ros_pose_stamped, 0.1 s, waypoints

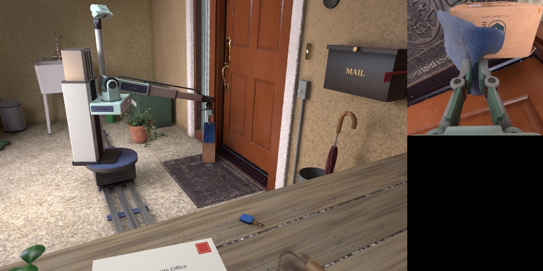R 852 416 411, 0 0 -100, 2 100 0, 8. Base. Camera 715 -2348 1291, 3 94 -34, 100 -3 0
pose: {position: {x: 0.8516, y: 0.4164, z: 0.4113}, orientation: {x: -0.011, y: -1.000, z: 0.002, w: 0.001}}
gripper: {position: 0.0082}
base: {forward: 0.0000, left: 0.0000, turn_left: 0.000}

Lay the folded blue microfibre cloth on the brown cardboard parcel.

pose: {position: {x: 0.8523, y: 0.4875, z: 0.3693}, orientation: {x: -0.009, y: -1.000, z: -0.002, w: 0.000}}
gripper: {position: 0.0060}
base: {forward: 0.0000, left: -0.0007, turn_left: -0.001}
